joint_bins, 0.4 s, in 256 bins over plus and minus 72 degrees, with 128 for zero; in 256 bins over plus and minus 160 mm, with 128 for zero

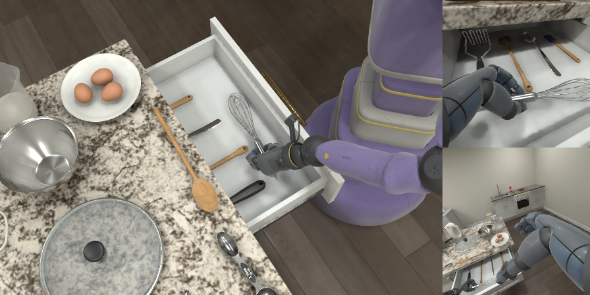R joints 91 33 -46 105 -100 76 -98, 480 -55 629, -8 76 -64, 100 9 -1, 83, tips 17 -11 104, 26 92 107, 7 92 107. L joints 1 66 -44 96 7 -22 127, 387 407 37, 27 -56 -78, -70 -67 24, 12, tips 18 -24 105, 26 -52 107, 7 -52 107. Torso joints 438. Camera 329 895 1084, 14 -41 -90, -97 -24 -4

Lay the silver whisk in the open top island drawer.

128 128 128 128 128 128 128 255 128 128 128 128 128 128 128 128 128 128 124 128 123 127 130 127 1 128 128 128 128 128 128 128 128 128 128
